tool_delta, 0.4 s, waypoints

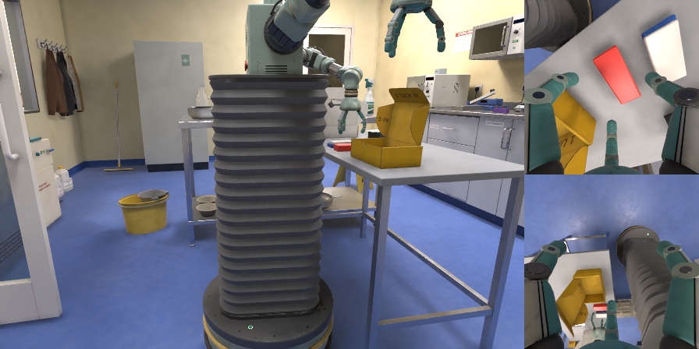R 375 -108 873, 0 100 0, -90 0 43, 138, tips 0 -77 146, 66 39 147, -67 39 147. L 405 170 1487, 0 100 0, -16 0 99, 105, tips 0 61 147, 52 -30 147, -53 -30 147. Base. Camera 1071, 0 25 97, 100 1 0

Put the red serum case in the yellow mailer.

R500500500500500500501t500500500i500500500m500500500 L499497580500500500501t500500499i500500500m500500500 B500500500
